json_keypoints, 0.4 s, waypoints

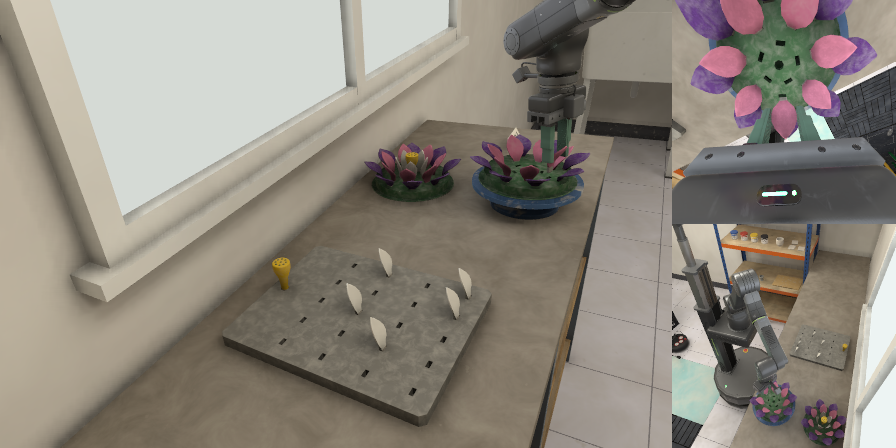R 420 -437 132, -10 5 -99, -44 -90 0, 35. Base. Camera 302 566 547, 46 -73 -50, -87 -49 -8
{"arm": {"points": [431.0, -443.0, 251.3, 431.6, -412.8, 132.0, 407.4, -462.0, 132.0]}, "base": [0.0, 0.0, 0.000]}

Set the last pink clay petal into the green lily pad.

{"arm": {"points": [431.7, -440.3, 249.3, 431.0, -412.8, 130.0, 409.5, -456.6, 130.0]}, "base": [0.1, 0.0, 0.000]}
